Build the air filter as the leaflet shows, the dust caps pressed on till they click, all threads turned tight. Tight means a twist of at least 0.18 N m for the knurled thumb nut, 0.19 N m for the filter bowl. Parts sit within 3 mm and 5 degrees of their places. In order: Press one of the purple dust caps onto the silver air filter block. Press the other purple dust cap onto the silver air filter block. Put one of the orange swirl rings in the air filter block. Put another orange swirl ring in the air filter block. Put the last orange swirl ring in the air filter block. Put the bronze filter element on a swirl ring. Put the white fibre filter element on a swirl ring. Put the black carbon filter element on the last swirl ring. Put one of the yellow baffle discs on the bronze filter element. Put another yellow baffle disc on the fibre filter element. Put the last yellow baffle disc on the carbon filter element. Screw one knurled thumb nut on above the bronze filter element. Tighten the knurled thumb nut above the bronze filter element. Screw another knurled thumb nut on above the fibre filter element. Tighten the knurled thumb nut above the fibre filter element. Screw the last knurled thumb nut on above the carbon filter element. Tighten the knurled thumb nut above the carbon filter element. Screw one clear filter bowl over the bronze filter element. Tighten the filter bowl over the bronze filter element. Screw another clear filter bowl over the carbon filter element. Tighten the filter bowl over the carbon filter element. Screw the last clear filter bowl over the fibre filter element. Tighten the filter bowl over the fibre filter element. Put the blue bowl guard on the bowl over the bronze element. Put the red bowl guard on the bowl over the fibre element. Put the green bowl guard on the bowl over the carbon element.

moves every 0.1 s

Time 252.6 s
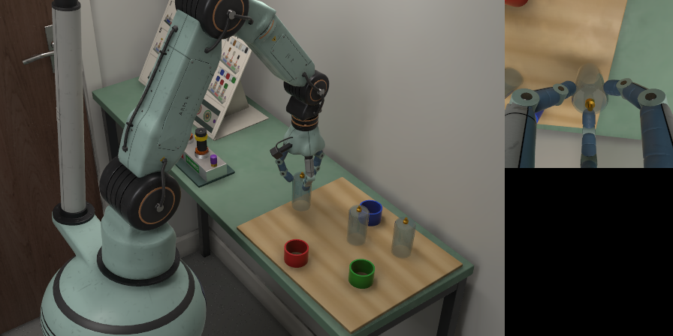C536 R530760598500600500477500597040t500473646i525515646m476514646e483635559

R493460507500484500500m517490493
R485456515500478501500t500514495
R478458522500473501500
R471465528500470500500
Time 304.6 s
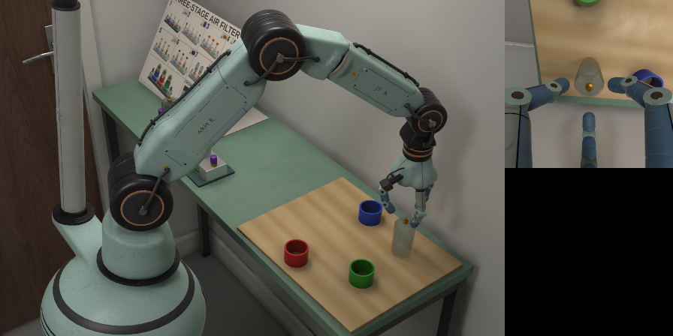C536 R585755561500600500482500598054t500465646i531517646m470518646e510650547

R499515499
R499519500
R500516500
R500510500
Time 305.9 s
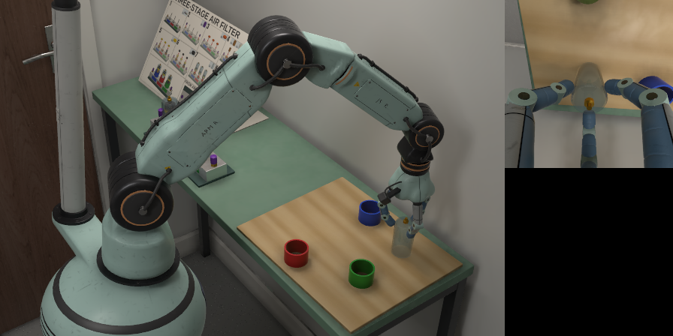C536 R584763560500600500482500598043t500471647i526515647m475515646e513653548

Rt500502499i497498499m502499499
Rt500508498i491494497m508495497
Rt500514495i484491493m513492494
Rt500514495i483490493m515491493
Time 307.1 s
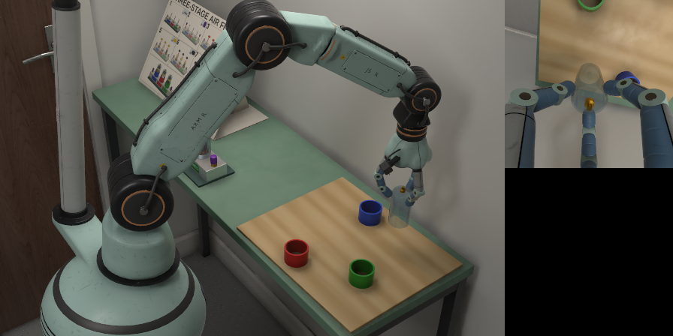C536 R580742564501600500463500593040t500473646i525515646m476514646e502643548

R470463524500480501500
R466472527500479501500
R463477530500477501500
R461483531500476501500
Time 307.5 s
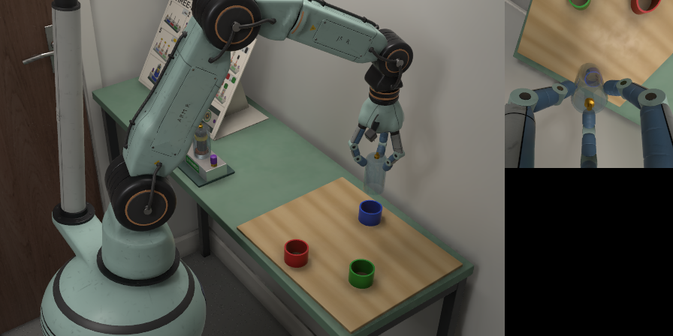C536 R565728576501600500435501576040t500473646i525515646m476514646e488635549

R460487532500475501500
R459491533500474501500
R459495533501474501500
R458497533501473501500
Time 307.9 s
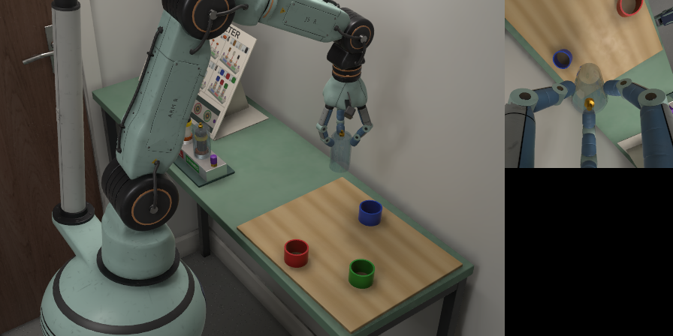C536 R547724590501600500411501546040t500473646i525515646m476514646e477630549

R459499533500473501500
R459500533500472501500
R459500533501472501500
R459500533501472501500
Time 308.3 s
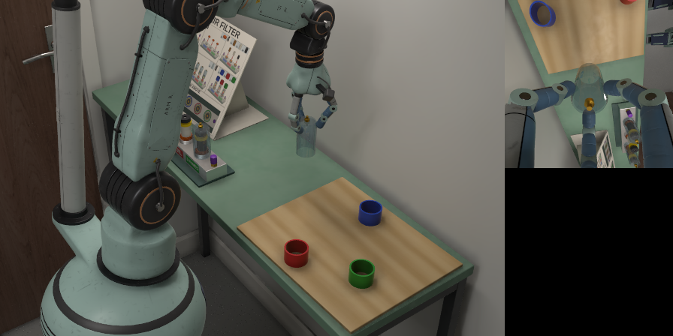C536 R529724604501600500400501506040t500473646i525515646m476514646e470628550

R458500534500472501500
R458500534500472501500i484489493m516492493
R458501534501472501500
R459501534501472501500
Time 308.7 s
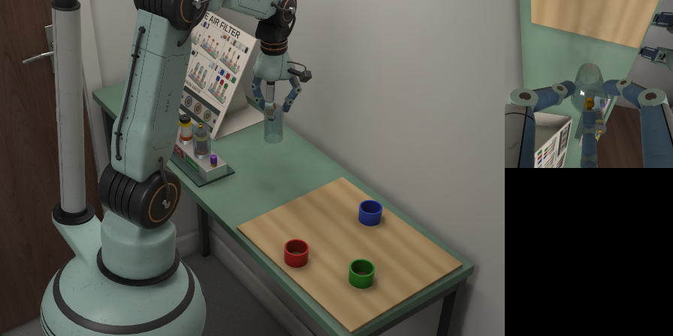C536 R511724619501600499407501464040t500472646i525514646m477514646e467628552

R459500533501473501500
R458500534500474501500
R459501533500475501500
R459501534501476501500
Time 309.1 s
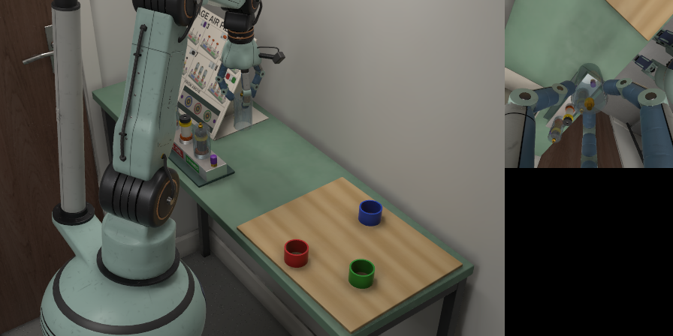C536 R493724633501600499428500430040t500472646i525514646m477514646e465629558

R458500534501477501500
R458500535501478501500
R459502534500479501500
R459504534500480501500
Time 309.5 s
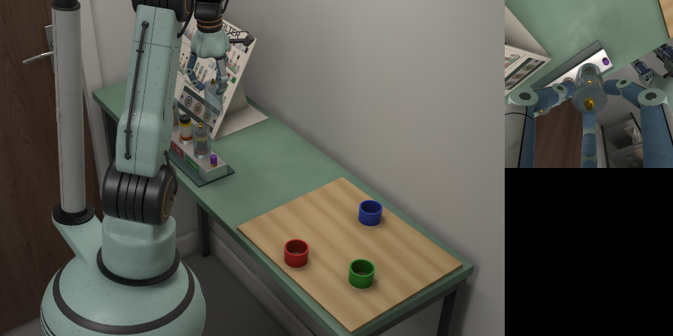C536 R477724646501600500452500412040t500472646i525514646m477514646e462632568

R459506533501482501500
R463512530501485501500
R469517525501488500500
R481517516501492500500i483491493m515491494
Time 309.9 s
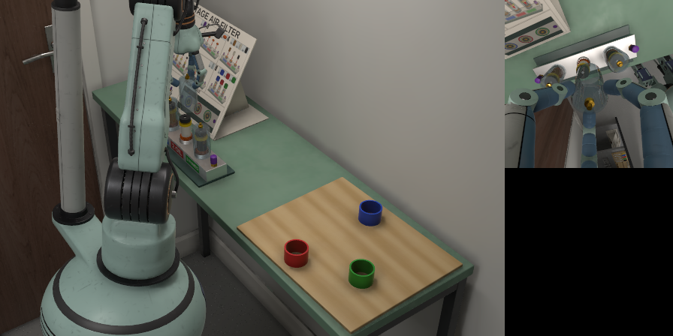C536 R458729661501600500478500402040t500472646i525514646m477514646e457637579

R492514507500496501500
R498508502500498501500
hold
R500500500501500500500
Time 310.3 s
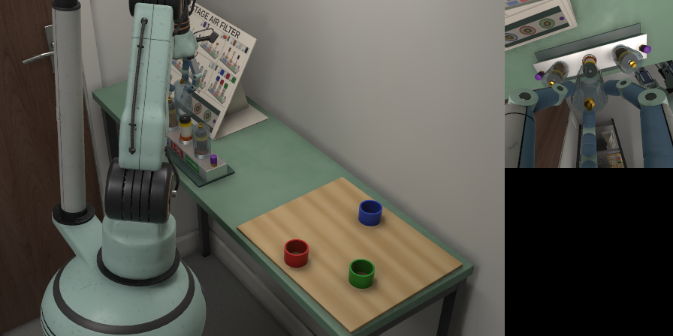C536 R456733663500600499482500402040t500473646i525515646m476514646e457639582

hold
hold
R501504499
R501509499
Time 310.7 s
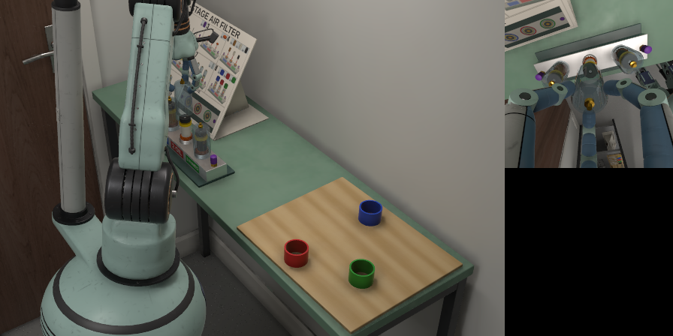C536 R456734663500600500482500402040t500473646i525515646m476514646e457639582

R501517499501500500500
R501524499
R500528499
R500530500
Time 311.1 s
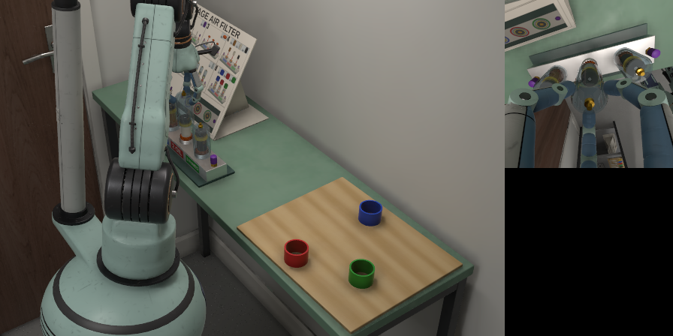C536 R456743662500600501482501402040t500473646i525515646m476514646e457641585

R500525500
R500519500
R500513500
R500508500
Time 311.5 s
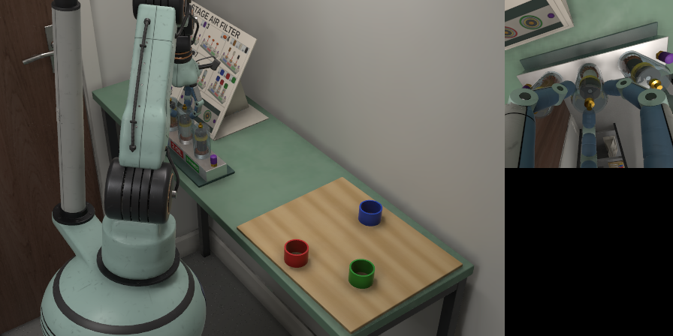C536 R456752663500600501482501402040t500473646i525515646m476514646e457644589

R500504500
hold
hold
hold
R500501500
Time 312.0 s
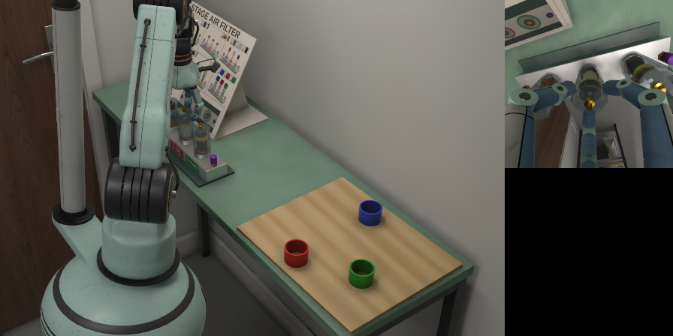C536 R456754663500600501482501402040t500473646i525515646m476514646e457644589

R500502500500504500500
R500502500500523500500
R500501500500544500500
R500500500500554499500
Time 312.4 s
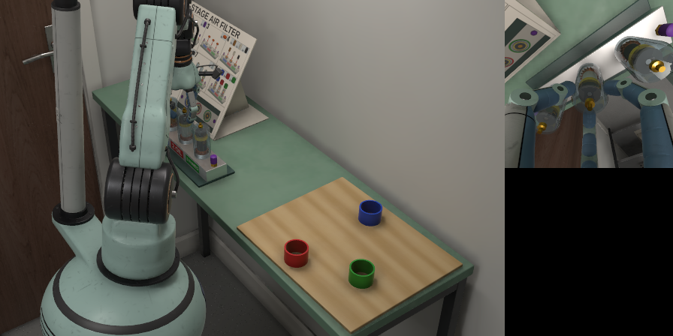C536 R456754662500600501442501418040t500473646i525515646m476515646e457644589

R500500500500556499500
R500500500500557499500
R499500500500556499500
R499500501500555499500
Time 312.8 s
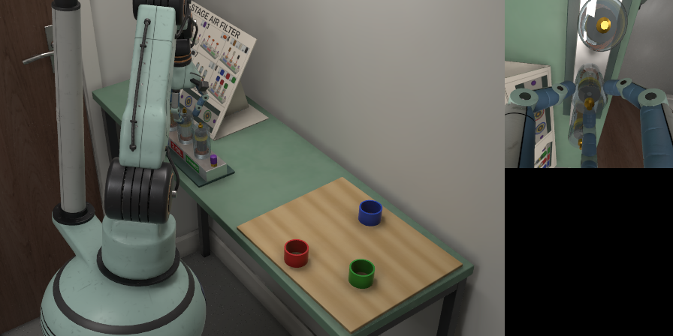C536 R456754662502600500401502489040t500472646i525514646m477514646e457644590

R499500501501556500500
R499500501501556500500
R499500501500556500500
R499500501500555499500
